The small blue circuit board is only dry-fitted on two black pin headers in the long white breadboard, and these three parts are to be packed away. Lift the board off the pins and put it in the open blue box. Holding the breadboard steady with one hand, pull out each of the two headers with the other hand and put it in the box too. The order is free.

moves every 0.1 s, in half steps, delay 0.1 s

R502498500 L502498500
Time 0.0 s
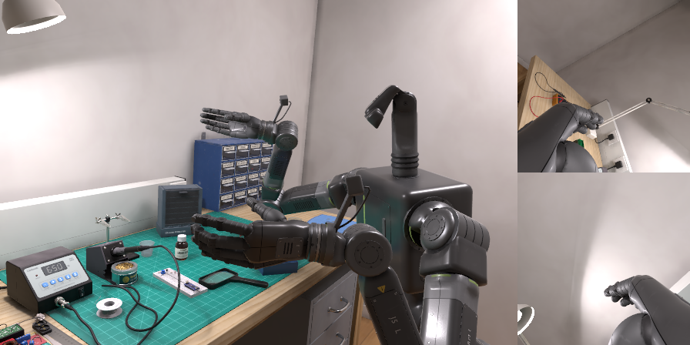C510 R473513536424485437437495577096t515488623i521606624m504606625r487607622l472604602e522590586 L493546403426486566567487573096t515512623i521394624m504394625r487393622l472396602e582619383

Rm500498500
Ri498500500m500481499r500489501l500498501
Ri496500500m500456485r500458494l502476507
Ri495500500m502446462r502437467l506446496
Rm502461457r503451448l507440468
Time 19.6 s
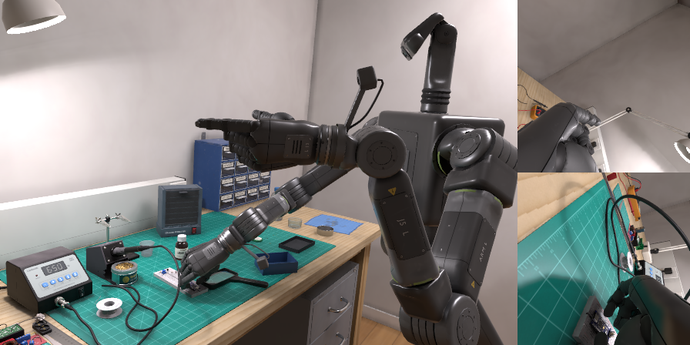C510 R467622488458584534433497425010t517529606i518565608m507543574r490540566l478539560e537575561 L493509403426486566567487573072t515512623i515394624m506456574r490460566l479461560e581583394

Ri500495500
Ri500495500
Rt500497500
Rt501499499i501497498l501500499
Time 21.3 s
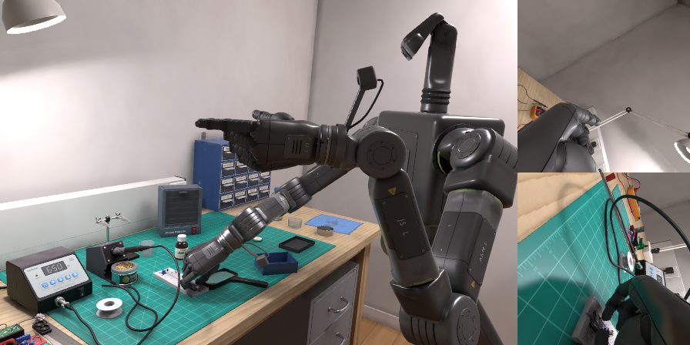C510 R467622488460586532433496425004t518533606i519560608m507543564r491541557l479541552e537575561 L493509403426486566567487573072t515512623i515394624m506456574r490460566l479461560e581583394

R502492502492500490500
R502492502491500492500t500504498m500501499r500502499
R502492502493500492500t500503500i500498500
R502490502t500499502i500501502m499499512r500498510l501497509
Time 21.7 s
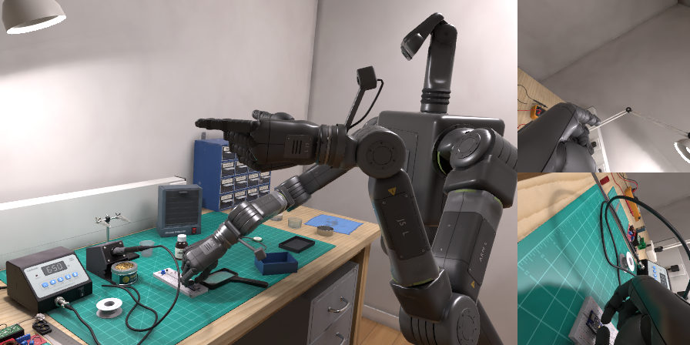C510 R467621488465590527433496426000t518536604i519554606m507544563r490542556l478542551e536574563 L493509403426486566567487573072t515512623i515394624m506456574r490460566l479461560e581583394

R502488502498500498500t500502502i500498502e491490504
R502486502t500503501i500497501m500500509
Rt500504500
Rt500504500
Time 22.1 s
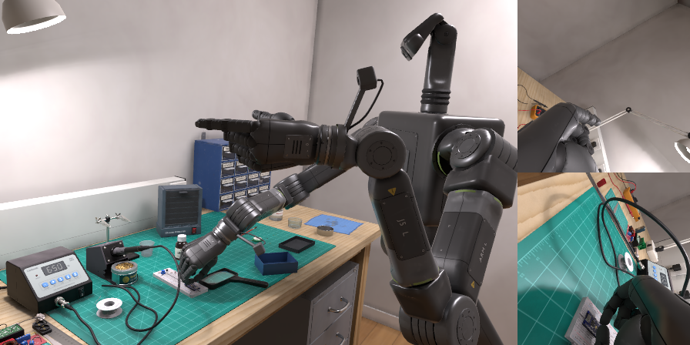C510 R467620488467591525433497426000t518537606i519553608m506543573r490540565l479539559e535572564 L493509403426486566567487573072t515512623i515394624m506456574r490460566l479461560e581583394

Rt500500499i500499500
R502494502t500502499i500497499m500500498r500500499l500501499 L501498506498502500500t500497501i500502501
R499478504494500499500m500500497r500500497l500500498 L495508523488506499500t500492502i500508502
R496458507487498495500m500500497l500500497 L487520544475512501500t500489501i500512501
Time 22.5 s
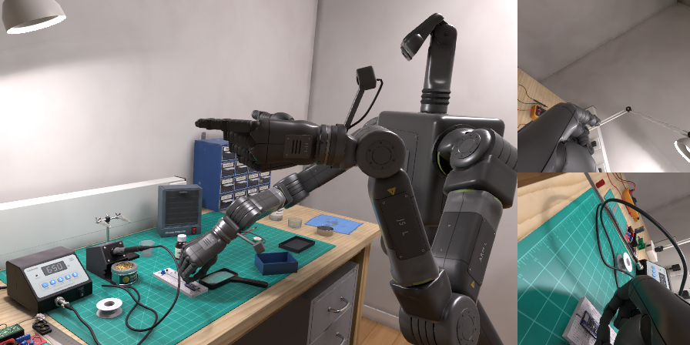C510 R467619488468591525433497426000t518539606i519551608m507544573r490540565l479539559e535572564 L493509403427487567568488572069t515511624i515396624m506456574r490460566l479461560e581582394

R493452513477496491500m500500497r500500497l501500497 L481528559467516499500t500488500i500511500
R492454519470494488500m500500497r500501498 L480530565465518499500t500491498i500507498
R484462527466494487500r500501498l500501499 L482530568465520501500t500491492i500508489
R479470532466494487500l500501499 L482530566465520501500t500488485i500512482
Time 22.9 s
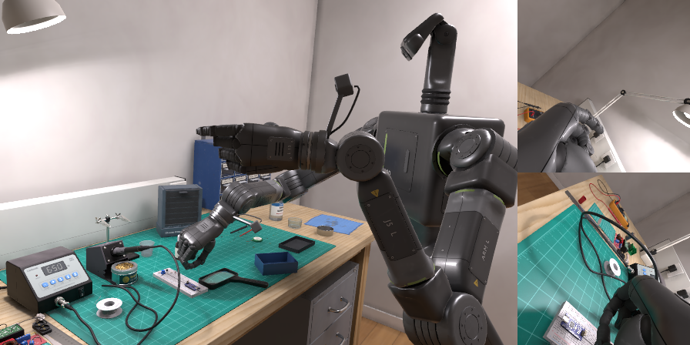C510 R466610490473596508435489425000t517539606i519551608m507544569r490540562l479539556e535569570 L489515415435503576576503565047t515496623i515411625m506456574r490460566l479461560e582582392

R474480537466496485500 L480530565464520498500t501490485i501509485
R471486539464496484500 L481532563464518498500t500496491i500503492
R471490541464494486500 L481534563463518500500t500498498i500500501
R471494541466494487500 L482532564465518501500t500493498i501505499m500500498r500500498l500500498
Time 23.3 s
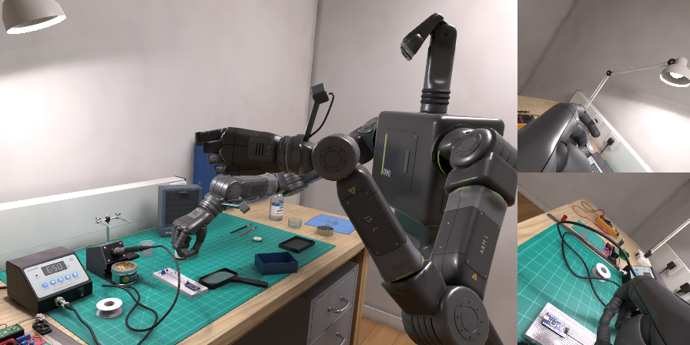C510 R461607495482598487436479427000t517539606i519551608m507544569r490541561l479540555e536566578 L485522427444521580583516553030t516485608i516422608m506456574r490460566l479461560e580579390

R471496539466496487500 L482532564465520499500t500499500i500502499m501500500r500500499l500501500
R471500539466496487500 L481534563465520499500t500497499i501505497m500500499r500500498l500500499
R475506533473496490500 L481536561465518499500t500503499i500497500m500500501r500500501l500500501
R480512528483496494500 L483538562463518500500t500502499
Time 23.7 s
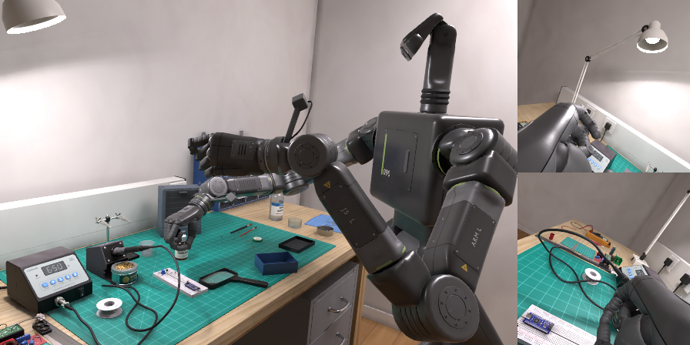C510 R454606503493592462435467431000t517539606i519551608m507544569r490541561l479540555e537566581 L481531441457543579590528534025t516481607i517427606m506456573r490460565l479461559e576575389

R490510516492498498500 L483538562463518500500
L483540562465518499500
L483540560465518499500
L483542560465520501500
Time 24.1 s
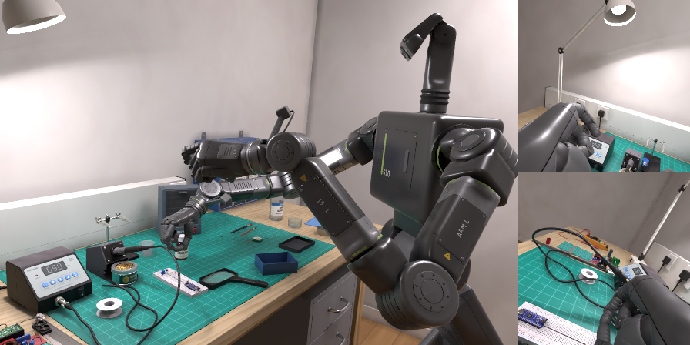C510 R452608506495590457436464433000t517539606i519551608m507544569r490541561l479540555e538568579 L477541454466562571593534514029t516483607i516423607m506456574r490460566l479461560e569571391

Rt500502499 L484542558465520501500
L484546558465518499500
L484548556464518498500
L485550554463518500500
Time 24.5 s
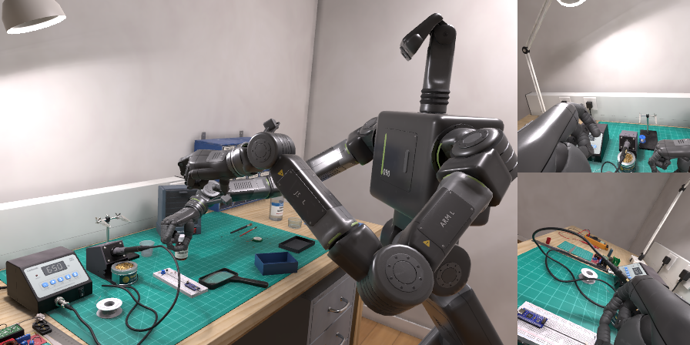C510 R452608506495590457436464432000t517540606i519551608m507544569r490541561l479540555e538568579 L474551465476578557594534493029t516483607i516423607m506456574r490460566l479461560e561567395

Rt500501499 L487552552465518501500
Ri500499499 L488554549465518499500
Ri501499499 L489558545465518499500
L490562539465518501500
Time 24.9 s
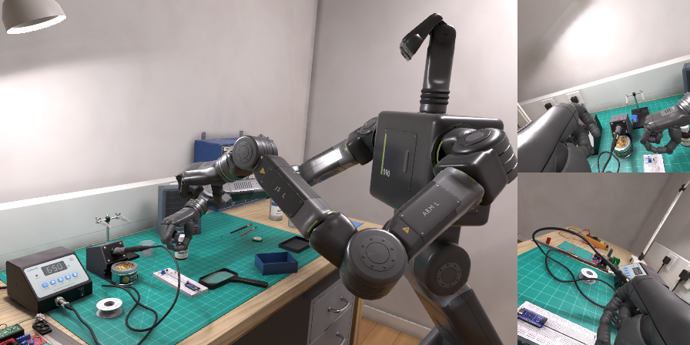C510 R452608506495590457436464432000t517539606i519551608m507544569r490541561l479540555e538568579 L471563475482591538591529472029t516483607i516423607m506456574r490460566l479461560e554563401

L493566533465518501500
L494568527465518501500
L497570524465518499500
Ri500498499 L498572520465518499500
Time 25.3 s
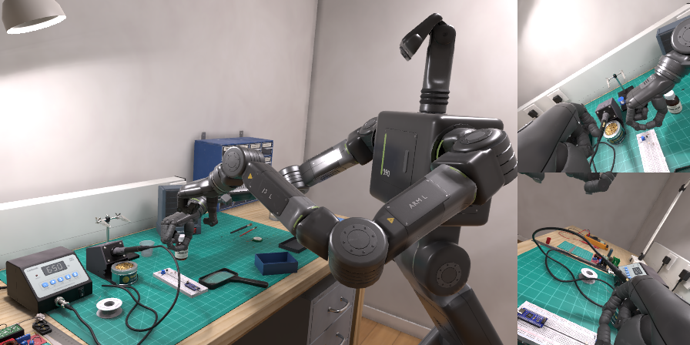C510 R452608506495590457436464432000t517539606i520551608m507544569r490541561l479540555e538568579 L469577481486598517587520454029t516483607i516423607m506456574r490460566l479461560e549562408

Rt501502499 L498572518465520501500
L496572518465520501500
L496574518467518501500
Rt500502499 L499580516469516500500
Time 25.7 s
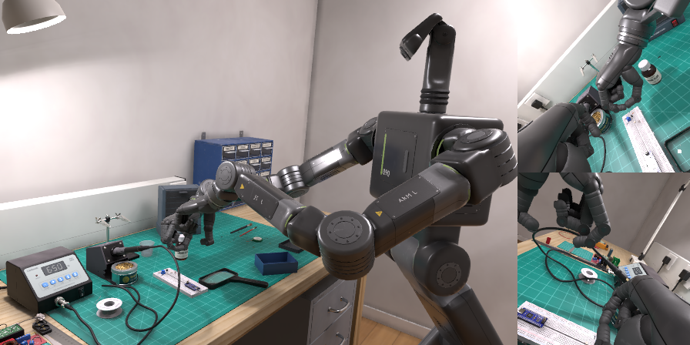C510 R452608506495590457436464432000t518539606i520551608m507544569r490541561l479540555e538568579 L468593484487599494579507440029t516483607i516423607m506456574r490460566l479461560e546561415

L499588514482510500500
L500592510
L501582506
L502562502e507516514
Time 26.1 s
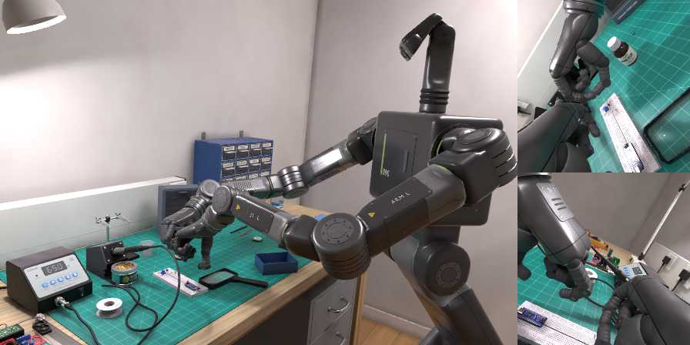C510 R452608506495590457436464433000t518539606i520551608m507544569r490541561l479540555e538568579 L467611487487598484576499435029t516483607i516423607m506456574r490460566l479461560e546564422

L502532500
hold
hold
hold
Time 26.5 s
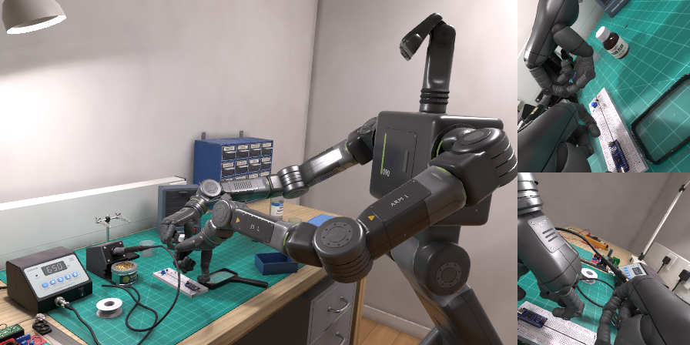C510 R452608506495590457436464432000t518539606i520551608m507544569r490541561l479540555e538568579 L467617487486598484576500435029t516483607i516423607m506456574r490460566l479461560e547566423

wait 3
R501498496 L503496496
L503494496
hold
hold
L502498498
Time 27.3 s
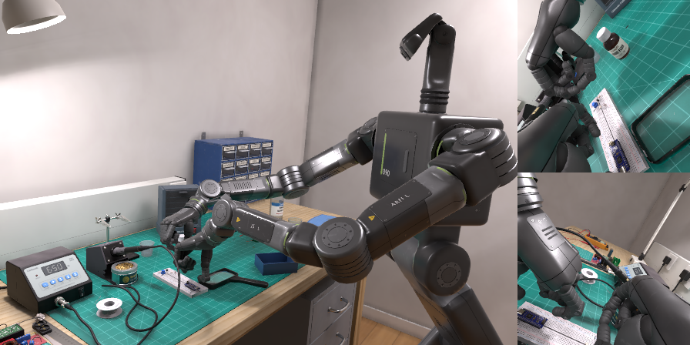C510 R452608506495590457436464432000t518539606i520551608m507544569r490541561l479540555e538568579 L467617487486598484576500435029t516483607i516423607m506456574r490460566l479461560e547566423

hold
L502506498t499502502i499498502
L503520496
L505530497500498500500t500502501
L503528496
L502522498
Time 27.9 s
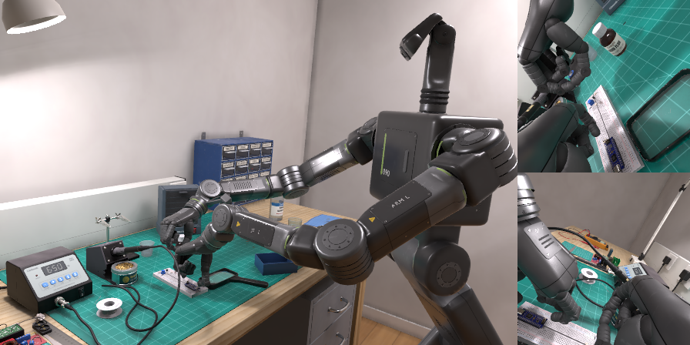C510 R452608506495590457436464432000t518539606i520551608m507544569r490541561l479540555e538568579 L467620486486598484576500435031t515485608i516421609m506456574r490460566l479461560e548568424

L502514498
hold
L502502498
hold
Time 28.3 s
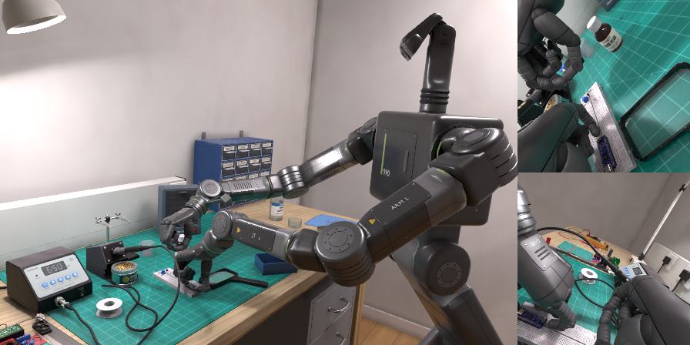C510 R452608506494590457436464432000t518539606i520551608m507544569r490541561l479540555e538568579 L467624486486598484576500435032t516486608i516421609m506456574r490460566l479461560e549569425

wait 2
Li500499501
L503504496t500497498i500502499
Lt501495498i501504499
Li501504499
Lt500499500i501505500
L504500499t500501500i501505500
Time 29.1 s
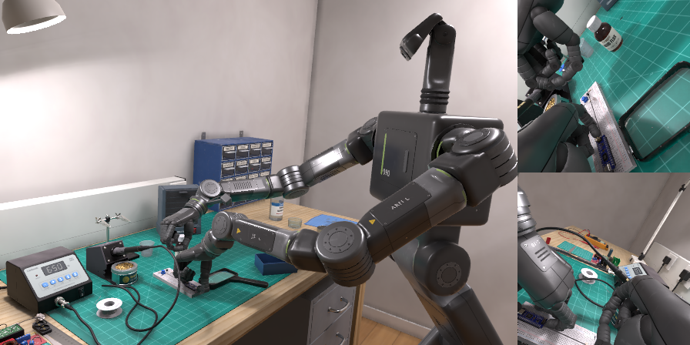C510 R452608506495590457436464433000t518539606i520551608m507544569r490541561l479540555e537568579 L467624486486598484576500435027t516482606i516424607m506456574r490460566l479461560e549569425

hold
Lt500498499i500501500
Lt500495499i500502500m500500498r500500498l500500498
Lt500494499i500503499m500500497r500500497l501500497
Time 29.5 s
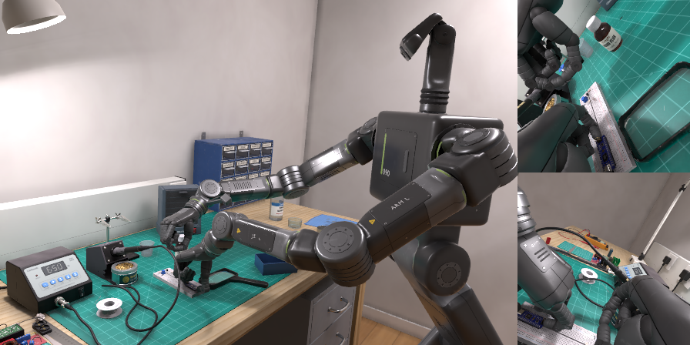C510 R452608506495590457436464432000t518539606i520551608m507544569r490541561l479540555e537568579 L467624487486598484576500435026t516482606i517427607m506456574r490460566l479461560e549569425

L503500496m500500497r500500497
Li501504499m500500497r500500497l501499497
L502496498m500500497r500500497
L502494498
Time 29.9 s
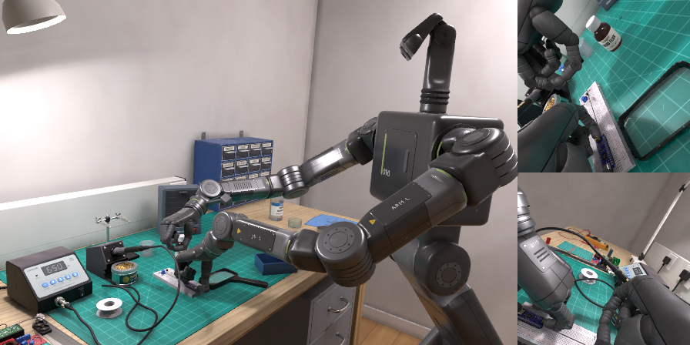C510 R452608506495590457436464432000t518539606i520551608m507544569r490541561l479540555e538568579 L467624486486598484576500435024t516481606i517426607m506456570r490460562l479460556e549569425

L502490498m500500497r500500497l500500498
L500488498
L500484498i500505499m500500497r500499497l500500498
L502482498
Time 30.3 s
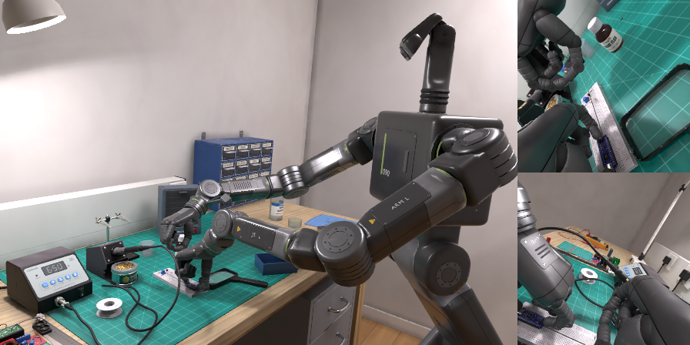C510 R452608506495590457436464432000t518539606i520551608m507544569r490541561l479540555e538568579 L467623486487598484576500435024t516480606i517427607m506456567r490460559l479460553e549569424

L502480498t500497499i500503499m500499498l500499499
L502480498t500498500i500502500m500499500r500498500l500499500
L502486498m500500501r500499501l500500501
Lm500500502r500500502
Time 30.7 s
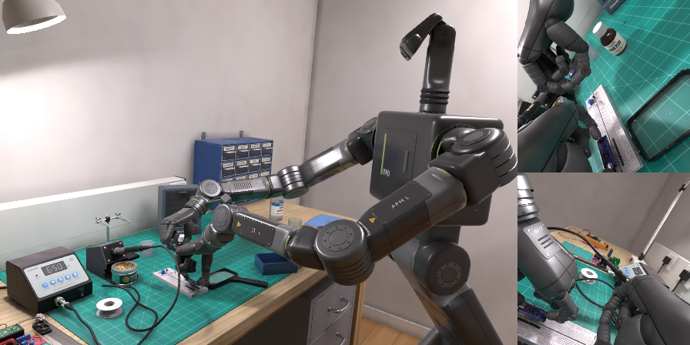C510 R452608506495590457436464432000t518539606i520551608m507544569r490541561l479540555e538568579 L467620486487598484576500435024t516480607i516427608m506455565r490458558l478459552e548568424

Lm500501502l501500502
hold
hold
L516478510
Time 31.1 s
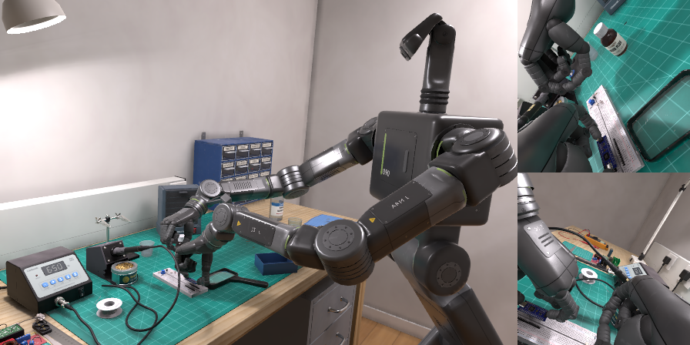C510 R452608506495590457436464432000t518539606i520551608m507544569r490541561l479540555e538568579 L467619486487598484576500435024t516480607i516427608m506456567r490459560l479459554e548568423

L534460523500498500500
L553450540502490498500
L567456549505482497500
L577462559507478497500
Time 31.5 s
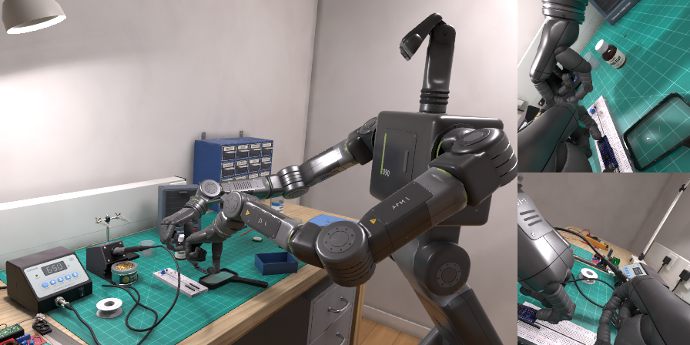C510 R452608506495590457436464432000t518539606i520551608m507544569r490541561l479540555e538568579 L475612492488598485579500439024t516480607i516427608m506457567r490459560l479459554e549568423

L583470562507476497500
L584480565507476495500i501504499e510522539
L584488565507476495500t501497499m500499499r499499499l500500499e511522545
L586494565507476495500t501496499m500499498r499499498l500500498e514522550
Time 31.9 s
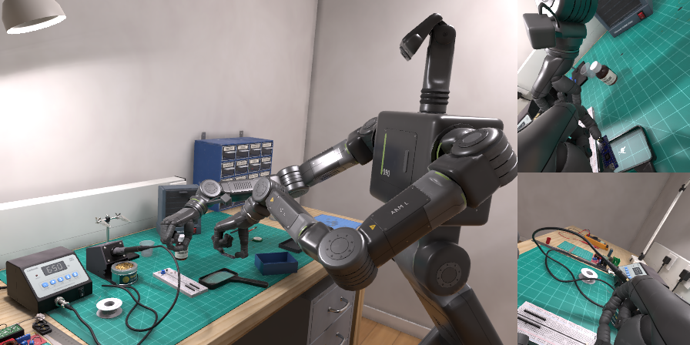C510 R452608506495590457436464433000t518539606i520551608m507544569r490541561l479540555e538568579 L491607505492599488588501453024t516481607i517427608m506456567r490459560l479459554e551573428

L588496568507476497500i500504498m500499498e504508548
L588500566507476497500i500505498m500500498r500499498l500499498e489486545
L586504565507476497500m500500498r500499498e478474544
L583510562507478495500e479472549
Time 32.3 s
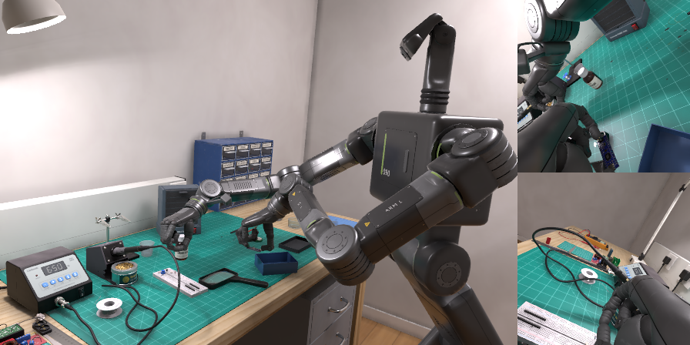C510 R452608506495590457436464432000t518539606i520551608m507544569r490541561l479540555e537568578 L509607519496600492595501469024t517481607i517427607m506456565r490457557l478459552e552575437

L574518554505482495500e495490552
L558526543
L541530529500496498500
L522520513
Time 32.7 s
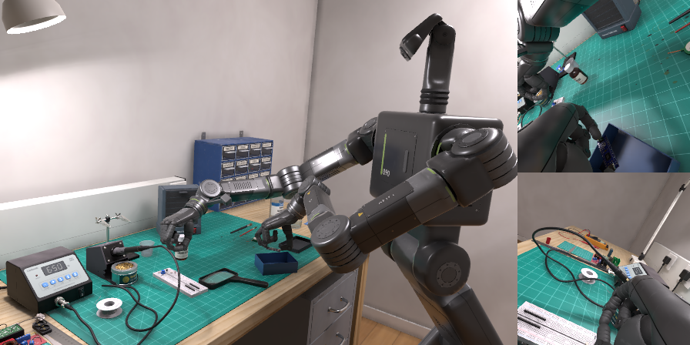C510 R452608506495590457436464433000t518539606i520551608m507544569r490541561l479540555e537568578 L523612530499600494598500478024t517481607i517427607m506455563r490457556l478458552e551572447

hold
hold
hold
L500510490
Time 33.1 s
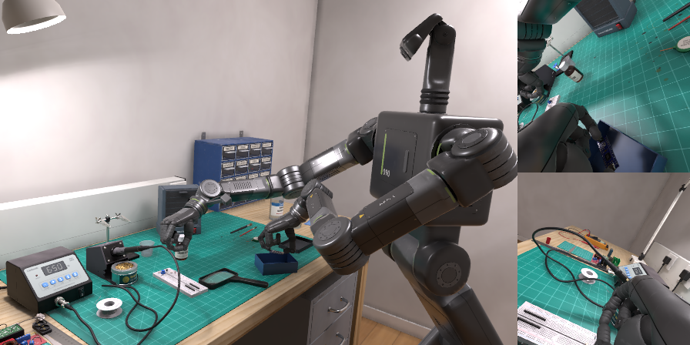C510 R452608506495590457436464432000t518539606i520551608m507544569r490541561l479540555e537568578 L524614531499600494598500479024t517481607i517427607m506455563r490457556l478458552e553574449

L499524484
L501542486
L502548492
L503542496t499495499m500499499l500500499
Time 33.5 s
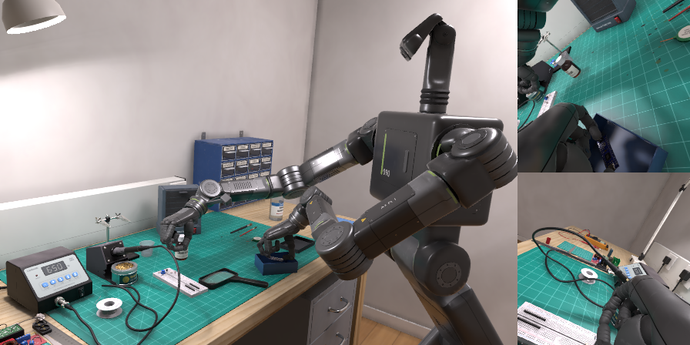C510 R452608506495590457436464432000t518539606i520551608m507544569r490541561l479540555e537568578 L524620529499600494598499479024t517481607i517427607m506455563r490457556l478458552e554576447

L502530498t499497499i500503499
L502514500t500499500i500501500m500501500l501500500
L502504498t501501500i500499500m500501501l500500501
Lt501502500i500499500
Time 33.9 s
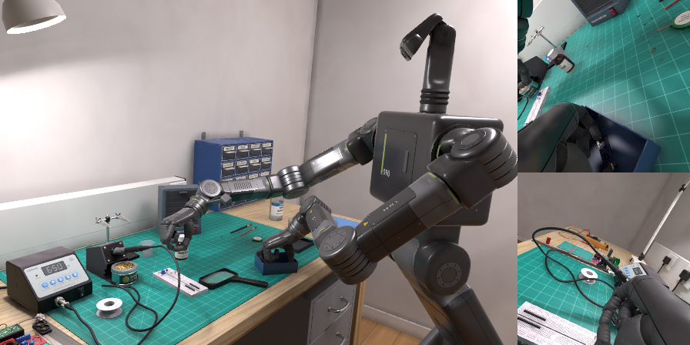C510 R452608506495590457436464432000t518539606i520551608m507544569r490541561l479540555e537568578 L524625529499600494598500479024t516481607i516427607m506455563r490457556l478458551e556578446

Lt500503500i500498500
Lt499502500
Lt500501500
hold
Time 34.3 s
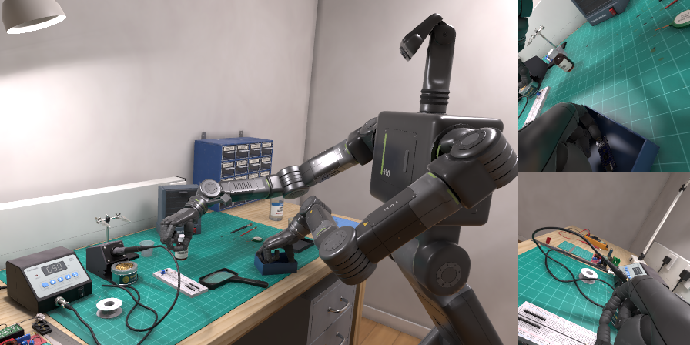C510 R452608506495590457436464432000t518539606i520551608m507544569r490541561l479540555e537568578 L524626529499600494598500479028t516483607i516425607m506456564r490457556l478458552e556578446

hold
Rt503501500i499502502 Lm500500502r500501502l501500501
Rt522512501i497519511m499497514r500499506l500500501 Li500499500m500501506r500502503l501502503
Rt539527494i499560510m497521547r499504535l501498513 Lt500499500m500500506r500503504l501503504
Rt540540483i506581491m496573552r494544558l494514541 Lm500500506r500501506l501502505
Rt522545472i508561482m499604518r492598532l484556544 Lm500500505l500500503
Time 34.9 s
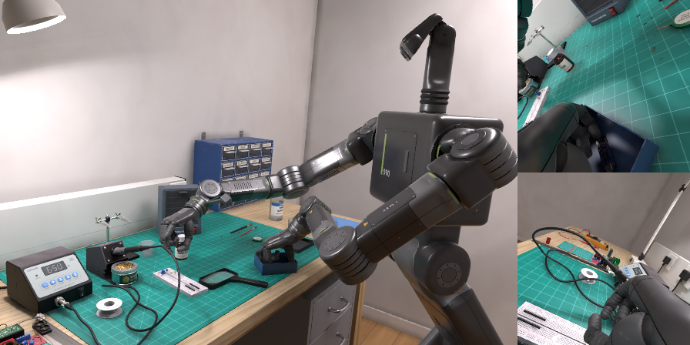C510 R452608506495590457436464432000t541550608i517577621m506543590r491538574l479539559e537568578 L524626528499600494598500479028t517483607i516424607m506456569r490459560l478460554e556578446

Rt497541471i508531479m501581488r493593501l477581514 Lr500499503l500499503
Rt491525482r499556478l486562490 Lr500500502l500500502
Rt493510493i501501499m500507494l496525486 Lm500500501
Rt499494505i494478518m499481511r501495503 Lr500501501
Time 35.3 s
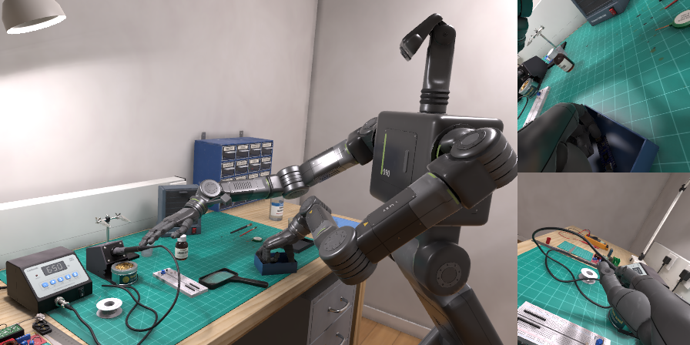C510 R452608506495590457436464432029t562598577i526640601m504645610r482634608l459606599e537568578 L524625528499600494598500479027t517483607i516424607m506456574r490459564l478460558e556578446

Rt496478512i491444529m499433515r502451520l503479512
Rt486465512i492421521m501405482r505410500l511443510 Lr500500501
Rt473457503i498431505m503426457r507415460l518426479
Rt473464495i501461496m502468459r506453451l514448460
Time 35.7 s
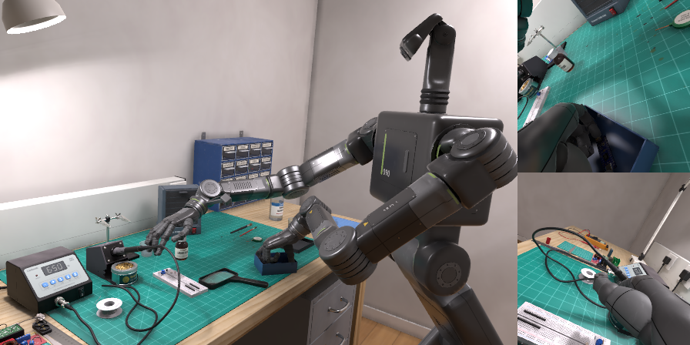C510 R452608506495590457436464432000t551583587i516587628m504576620r484587619l463590604e537568578 L524625529499600494598500479027t517483607i516424607m506456574r490460566l478461559e556578446

Rt480476494i501487497l510482466
Rt490489498i500496499m500498493
Rt496497498i500496499m500499495r500500494l501500494
Rt499499499i500498499m500500496l500500496 L500484498e492490500
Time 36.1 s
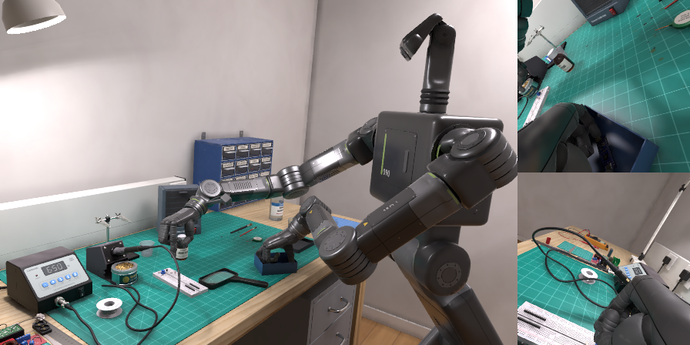C510 R452608506495590457436464432000t523546582i517550625m506544578r490540571l478538564e537568578 L524625529499600494598500479027t517483607i516424607m506456574r490460566l478461559e556578446

Rt499499498 L498460498e484484499
L488436489t499501500i499499500e477476493
Ri500499500 L474422478500502502500e473470484
L454428464498508502500i500499500e468464467
